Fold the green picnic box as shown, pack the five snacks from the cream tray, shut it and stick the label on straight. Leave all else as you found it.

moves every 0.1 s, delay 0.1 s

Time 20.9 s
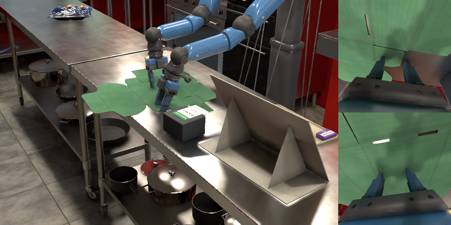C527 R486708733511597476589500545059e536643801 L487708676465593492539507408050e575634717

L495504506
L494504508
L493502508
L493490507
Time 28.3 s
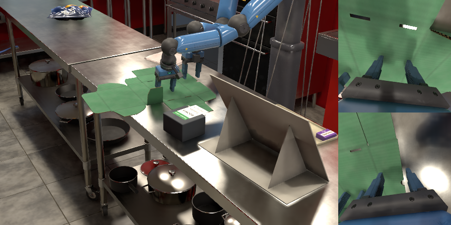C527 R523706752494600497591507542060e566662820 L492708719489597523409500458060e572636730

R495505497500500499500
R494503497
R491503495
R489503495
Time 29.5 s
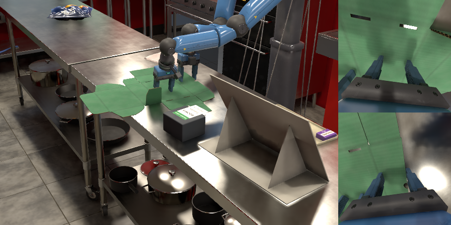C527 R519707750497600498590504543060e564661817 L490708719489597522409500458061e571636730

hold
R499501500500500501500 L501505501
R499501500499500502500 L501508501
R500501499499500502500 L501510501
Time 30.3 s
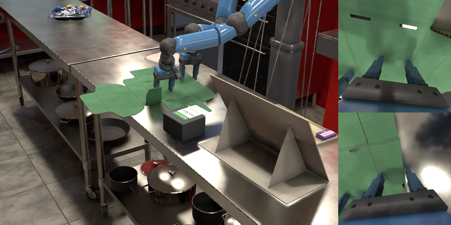C527 R519707750492600496590509542060e565662819 L490708719489597522409499458061e570634729

R494496496498500503500 L502514501
R493491496495500505500
R491485494491499508500
R489482493488498510500
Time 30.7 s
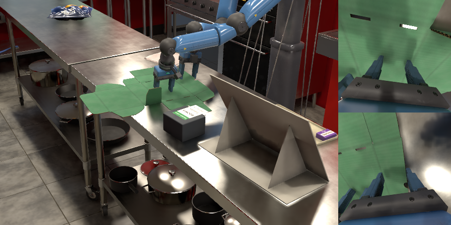C527 R518704750486599491589517542061e566662820 L490708719489597522409499458061e570634729

R486482493485498511500
R479482495482497511500
R471482498481495510500
R465485499486495506500
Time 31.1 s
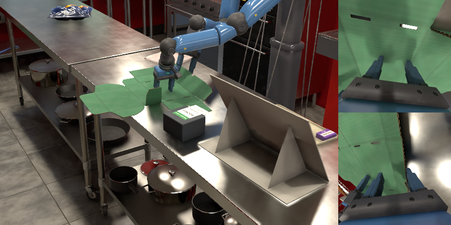C527 R513696748473591468583539540061e571665829 L490708719489597522409499458060e570634729

R463491498494498500500
R463498495501500494500
R465503494505500489500
R466508492507500486500
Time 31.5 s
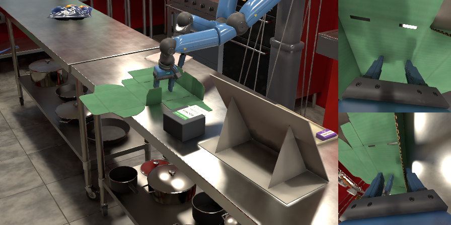C527 R499692747478589461584538539061e566664827 L490708719489597522409499458060e570634729

R468514491508500485500
R476513494506500488500
R488507498503500495500
R503497510500500503500
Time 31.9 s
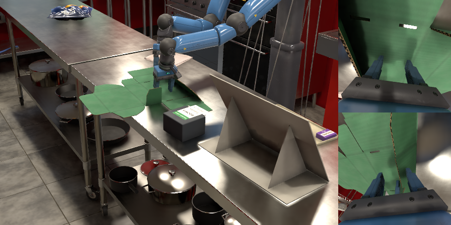C527 R490696744496595469589517542061e550657815 L490708719489597523409500458060e570634729

R518489526497500509500
R522491538496500508500
R515500544497500503500
R505512548498499499500
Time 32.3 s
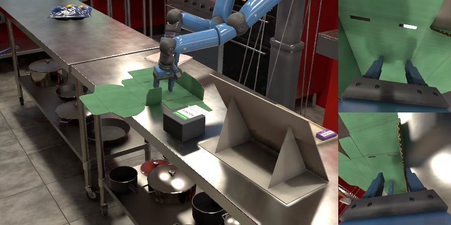C527 R497693757487593465587528541060e560662825 L490708719489597523409499458060e570634729

R497522552498498496500
R495519539499499496500
R497510517
R499503502500500499500
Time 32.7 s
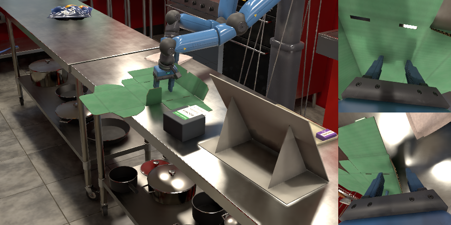C527 R497699776491592462588525541060e568665836 L490708719489597522409500458060e570634729

hold
R498501498
R490502502500498497500
R478503508498496493500
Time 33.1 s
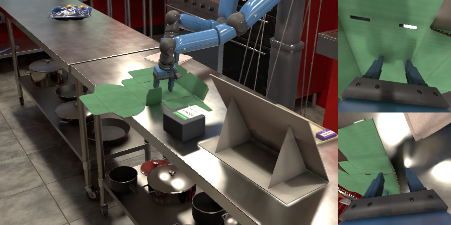C527 R497700776492592462588524542060e569665836 L490708719489597523409499458060e570634729

R470500502497496490500
R467495488497498488500
R471493475498499489500
R477493467499499490500
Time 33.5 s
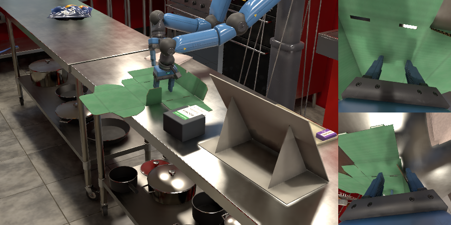C527 R484698775508590458588513545060e554662831 L490708719489597522409500458060e570634729

R488496462499500492500
R499499460499500493500
R510504462499500494500
R516509466499500496500
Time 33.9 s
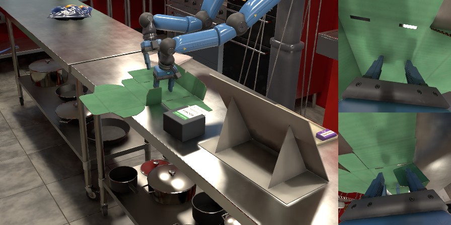C527 R482697759520588457589503546060e540655822 L490708719489597522409500458060e570634729

R524515474499501498500
R531518484499501499500
R526514492
R511507497
